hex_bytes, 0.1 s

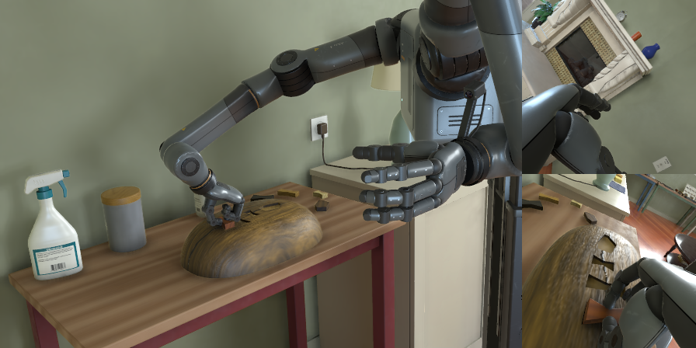R -128 555 1410, -10 98 16, 91 2 41, 2, tips 16 32 108, 25 56 110, 6 45 63, -14 42 56. L 116 228 733, -100 -3 6, 6 -7 100, 96, tips 17 13 122, 29 -106 123, 6 -107 125, -18 -107 121. Base. Camera 649, -2 29 96, 100 7 0

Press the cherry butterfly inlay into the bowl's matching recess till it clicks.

7FD7FD818800800800FE6800800800800800800800800800800800800800800800800800800000800800800800800800800800800800800800800800800
